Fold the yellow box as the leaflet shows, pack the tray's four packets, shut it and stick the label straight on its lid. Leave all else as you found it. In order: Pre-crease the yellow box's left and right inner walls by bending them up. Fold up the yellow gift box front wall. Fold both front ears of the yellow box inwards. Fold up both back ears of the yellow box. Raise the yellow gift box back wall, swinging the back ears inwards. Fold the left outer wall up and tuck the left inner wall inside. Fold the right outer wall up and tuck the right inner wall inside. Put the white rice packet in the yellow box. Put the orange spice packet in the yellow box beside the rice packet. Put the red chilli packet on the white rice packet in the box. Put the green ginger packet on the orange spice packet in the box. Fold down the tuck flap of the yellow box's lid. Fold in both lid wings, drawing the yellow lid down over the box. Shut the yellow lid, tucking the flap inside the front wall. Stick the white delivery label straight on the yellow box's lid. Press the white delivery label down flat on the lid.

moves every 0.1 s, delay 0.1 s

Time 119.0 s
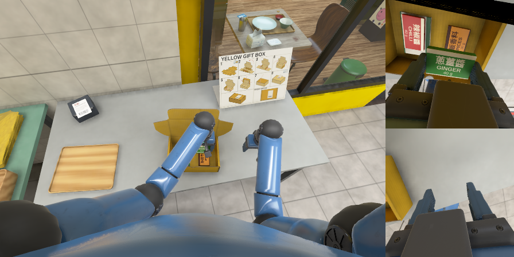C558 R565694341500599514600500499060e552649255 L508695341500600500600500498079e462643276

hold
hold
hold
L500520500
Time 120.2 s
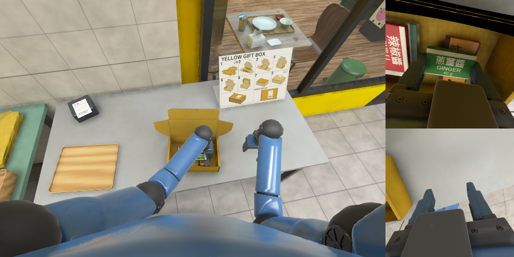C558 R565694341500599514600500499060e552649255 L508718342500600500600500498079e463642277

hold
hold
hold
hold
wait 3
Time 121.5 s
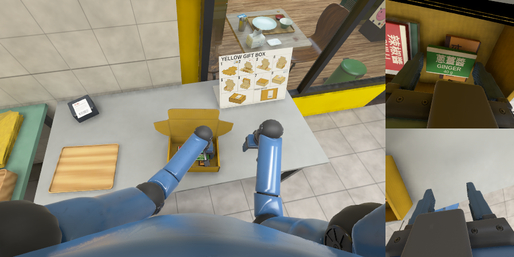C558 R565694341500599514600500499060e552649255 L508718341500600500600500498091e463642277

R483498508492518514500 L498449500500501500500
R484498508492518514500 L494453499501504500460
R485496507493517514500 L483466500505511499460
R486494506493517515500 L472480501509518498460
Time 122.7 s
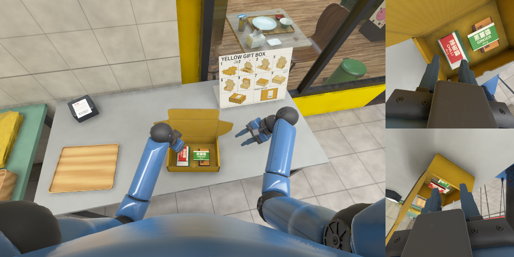C558 R550682348441581505548540422036e559646270 L477688343520594528574504433037e443650251

R495482502492517514500 L468494502511521498500
R494483503492517515500 L468494502511521498500
R494483503493517515500 L467495501511522498500
R495483502493517514500 L467495501510522498500
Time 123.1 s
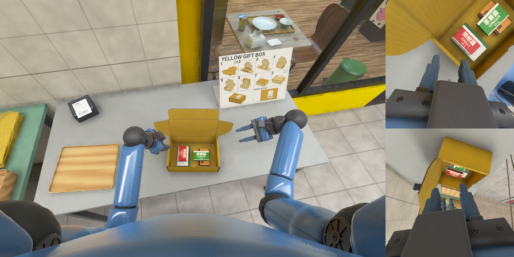C558 R547674349427567514517537409036e560647267 L462685344534588534548515414037e443650246

R494483502492518514500 L468494501510522499500
R494482502492518514500 L468494503511522499500
R494483502493517514500 L467494505509523498500
R494483503493517514500 L469494509505522497500
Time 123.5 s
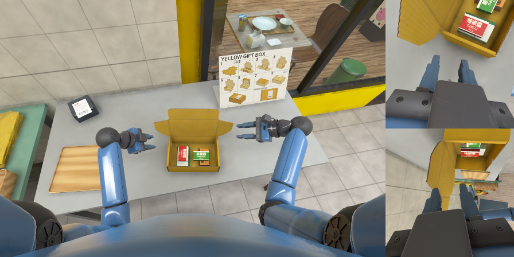C558 R545668350420554526488527405036e558648263 L449683345546582534522527406037e442650249

R494483503492517515500 L481493523495515498500
R493482504492515514500 L495493535483508499500
R490482510492506513500 L506494537478503500500
R487483516493495511500 L511495532480501501500
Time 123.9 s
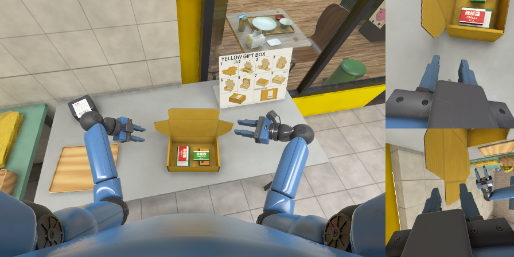C558 R542660351418541541460511409036e556649257 L441680355556581516500519402037e435646271

R487488519496485506500 L509496518488500501500
R489494517499478502500 L503498505
R489497514500476500500
R488497511500478500500 L499499499
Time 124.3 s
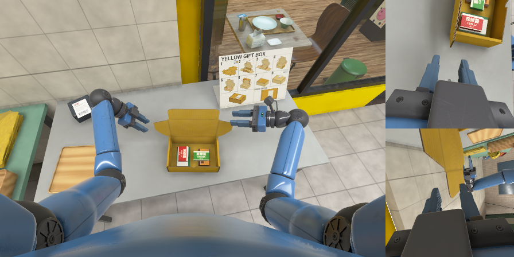C558 R536655358408534521478500403036e561645272 L444679363556583499499499400037e432640286

R492498506500487500500
hold
R500500500
hold
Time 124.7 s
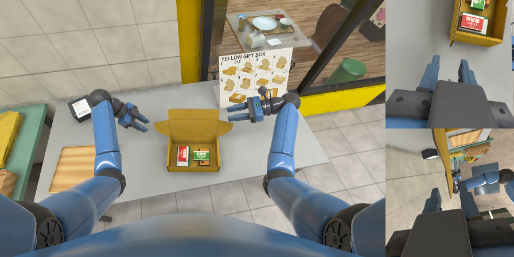C558 R533654362406534501499500400036e564640285 L444679363556583499499500400037e432640286

hold
hold
R501500501
hold
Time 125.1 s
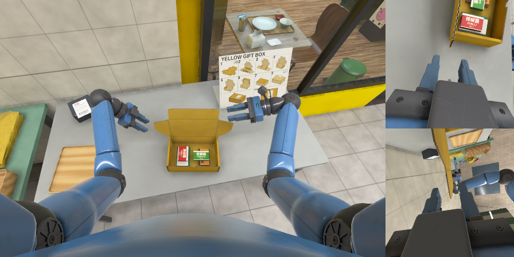C558 R533654362406534502498500400036e563640286 L444679363556583500499500400037e432640287

hold
hold
R490499502499499500500
R480499504498499500500
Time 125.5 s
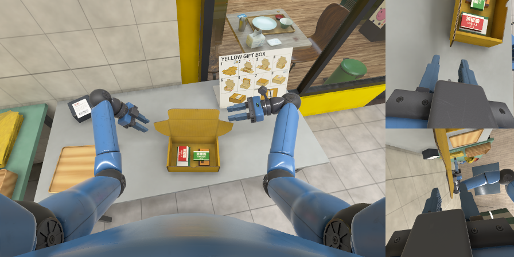C558 R534654362406534502498500400036e564640286 L444679363556583500499500400037e432640287

R476500503
R476500501
R476499500
R478499500
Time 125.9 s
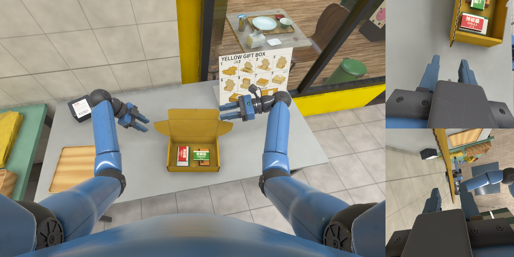C558 R524654363406534500499498400036e560640286 L444679363556583500499500400037e432640287

R487499499
hold
R500500500
R501500500500500500464
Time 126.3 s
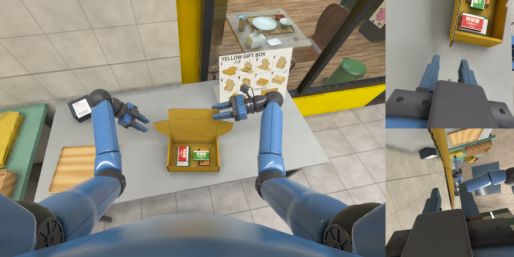C558 R518654364406534500499498400036e558641285 L444679363556583500499500400037e432640287

hold
hold
hold
hold
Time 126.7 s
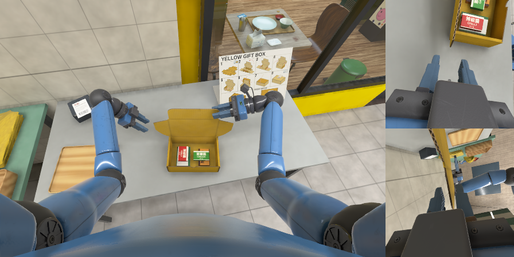C558 R518654364406534500499498400016e558641285 L444679363556583500499500400037e432640287

hold
hold
hold
R500501497507500500500
R500503494515500500500
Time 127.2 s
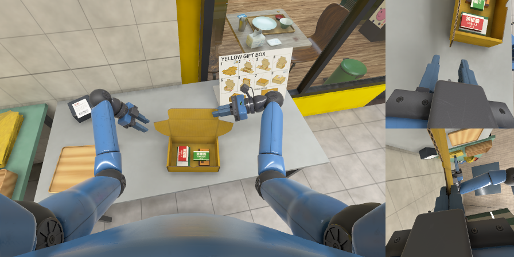C558 R518654363406534501499500400006e558641285 L444679363556583500499500400037e432640287

R500504493518501500500
R500504493518501500500
R500505494518500499500
R500506495518500499500
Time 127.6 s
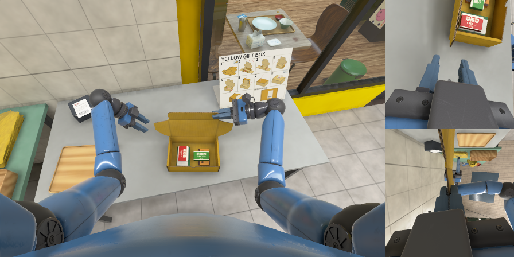C558 R518654361406533510499526404006e557644279 L444679363556583500499500400037e432640287

R500506495519500500500
R500507495519500500500
R500508495518500500500
R500508496518500500500
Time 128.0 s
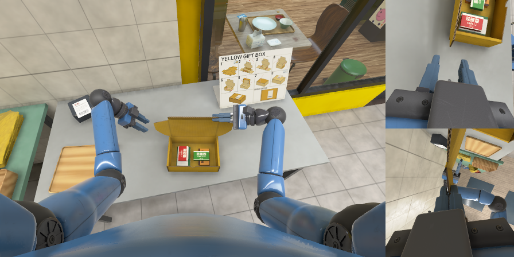C558 R518655358406529519499553415006e556646271 L444679363556583500499500400037e432640287

R500509496518500499500
R500509496518500499500
R500509496518500500500
R500509497518500500500
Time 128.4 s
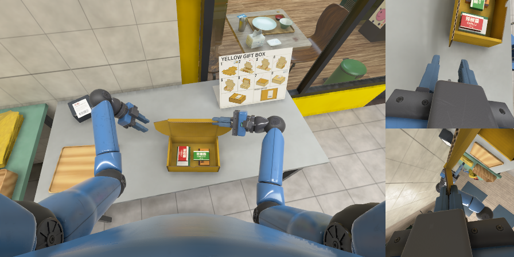C558 R518657356406523526499574433006e555648264 L444679363556583500499500400037e432640287

R500509497518501499500
R500509497518501499500
R500508498518500500500
R500508498518500500500
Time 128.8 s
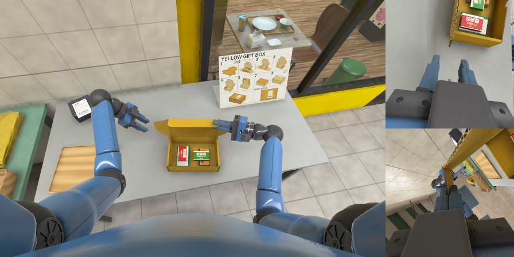C558 R518660354406515532499590456006e553649258 L444679363556583500499500400037e432640287

R500509498518500499500
R500509499519500499500
R500508500519500500500
R500508500518500500500
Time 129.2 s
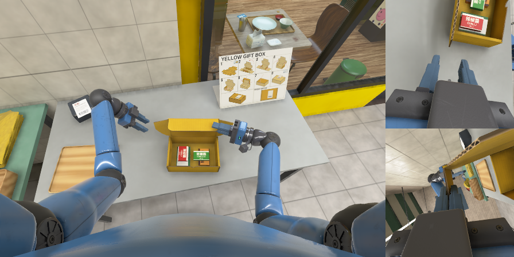C558 R518663353406504535499599487006e553649256 L444679363556583500499500400037e432640287

R500508500518500499500
R500508501518501499500
R500508501518501499500
R500508501517500500500
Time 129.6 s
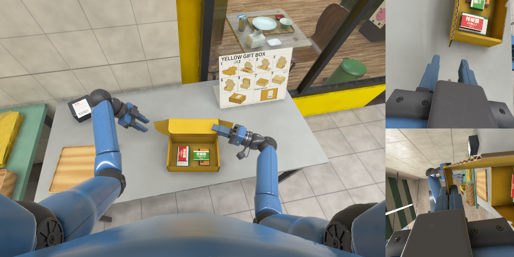C558 R518666353407496535500599511006e553649257 L444679363556583500499500400037e432640287

R500505501511500500500
hold
hold
R500497500493500500540
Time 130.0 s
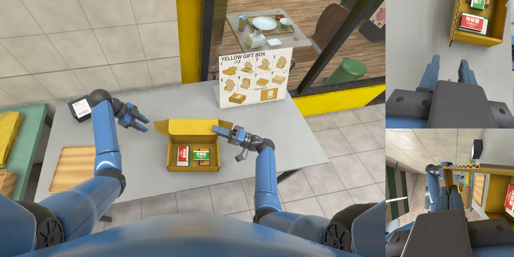C558 R518667353407491535500597524006e554649259 L444679363556583500499500400037e432640287

R500493500486500500500
R502486503483500500500
R505481505482501500500
R516482503485504500500
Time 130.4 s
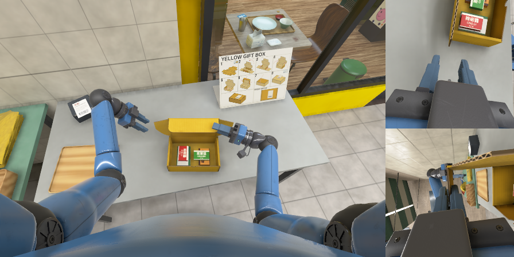C558 R518662354407499536500600503016e553649257 L444679363556583500499500400037e432640287

R527488499490507500513
R536495496498508499500
R539501495506507496500
R529505497512500492500
